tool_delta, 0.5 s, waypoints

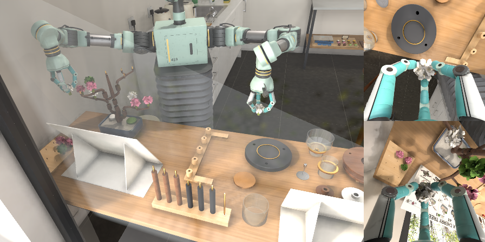R -545 498 1039, 6 100 -2, 97 -6 -23, 33, tips 0 -23 147, 20 12 146, -23 14 147. L 281 619 957, -1 100 0, -91 0 -42, 34, tips 0 25 146, 23 -12 146, -21 -12 146. Base. Camera 1577, -5 57 82, 100 8 0

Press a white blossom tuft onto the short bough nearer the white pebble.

R519542459498501495485t500519492i481489490m522484487 L500500500500500500485t501487495i485512492m510507495 B500500500
